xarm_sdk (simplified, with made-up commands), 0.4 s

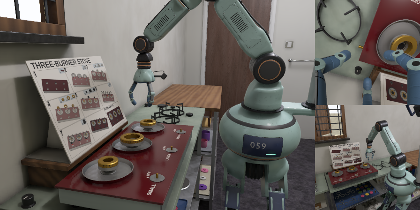R 15 -503 169, 1 0 -100, 98 -17 1, 70, tips 0 -43 146, 37 21 147, -37 21 147. Base. Camera 1058 -166 408, -94 -25 -23, -26 97 0
arm.set_servo_cartesian([15.1, -502.9, 168.5, 179.3, -0.2, 80.1])
arm.set_gripper_position(416)
arm.move_thumb(0.0, -43.1, 146.3)
arm.move_index(36.5, 21.4, 146.8)
arm.move_middle(-37.2, 21.4, 147.0)
base.move(0.0, 0.0, 0.0)

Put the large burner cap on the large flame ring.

arm.set_servo_cartesian([-53.1, -513.8, 172.7, 179.8, -0.1, 80.0])
arm.set_gripper_position(422)
arm.move_thumb(0.0, -43.9, 146.7)
arm.move_index(37.0, 21.8, 146.9)
arm.move_middle(-37.6, 21.8, 147.1)
base.move(-0.1, 0.0, 0.0)
